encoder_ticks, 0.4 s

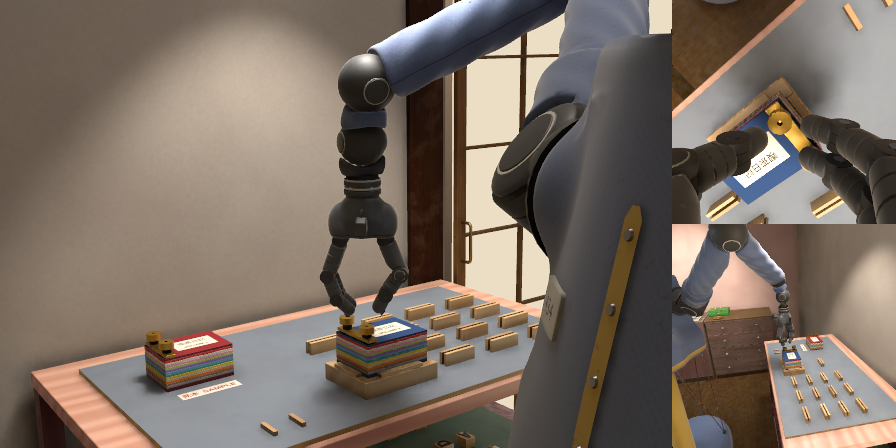R joints 41 133 -59 134 -61 15 117, 243 -693 164, 1 0 -100, 98 -21 1, 27, tips 0 -25 176, 15 23 177, -15 24 178. Torso joints 618. Base. Camera 381 585 552, -7 -98 -20, -100 8 -2
2512,3559,1377,3577,1352,2222,3376,27,0,-25,176,15,23,177,-15,24,178,618,0,0,2048

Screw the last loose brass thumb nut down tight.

2486,3567,1386,3567,1371,2233,2895,28,0,-26,176,15,24,177,-15,25,178,618,0,0,2048
